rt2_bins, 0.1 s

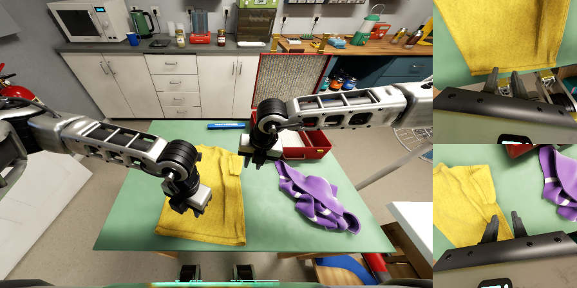R 383 -120 122, 6 0 -100, -19 -98 -1, 28. L 249 69 97, -12 -1 -99, -45 -89 6, 28. Base. Head 0 49. Camera 118 0 526, 66 0 -75, 0 -100 0

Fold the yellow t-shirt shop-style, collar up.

0 136 129 127 128 126 133 189 128 122 129 128 126 141 190 128 128 128 128 128
